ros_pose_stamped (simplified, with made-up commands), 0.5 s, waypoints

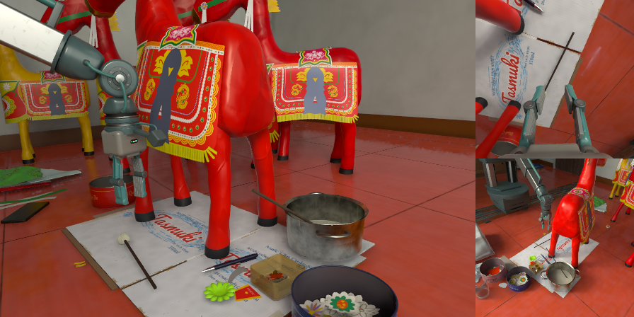R 748 -108 159, 0 0 -100, -90 -44 0, 36. Base. Camera 577 -777 374, 53 82 -23, 83 -55 -4
pose: {position: {x: 0.7482, y: -0.1078, z: 0.1585}, orientation: {x: 0.849, y: -0.528, z: -0.002, w: 0.000}}
gripper: {position: 0.0365}
base: {forward: 0.0000, left: 0.0000, turn_left: 0.000}

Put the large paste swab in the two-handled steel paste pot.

pose: {position: {x: 0.7468, y: -0.1096, z: 0.0527}, orientation: {x: 0.699, y: -0.715, z: 0.002, w: 0.002}}
